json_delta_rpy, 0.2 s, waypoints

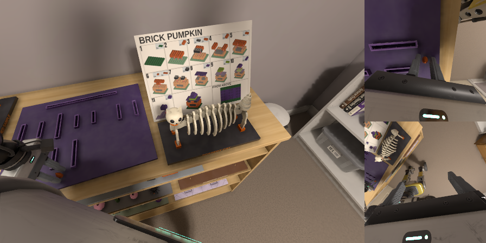R 316 -251 553, 0 0 -100, 0 -100 0, 110. L 160 428 24, 6 -17 -98, -95 -32 0, 25. Base. Head 17 53. Camera 111 21 508, 58 17 -80, 29 -96 0

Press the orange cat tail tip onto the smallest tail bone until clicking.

{"left": {"position": {"x": 0.1, "y": -0.2, "z": 0.0}, "grip": 0.00}}
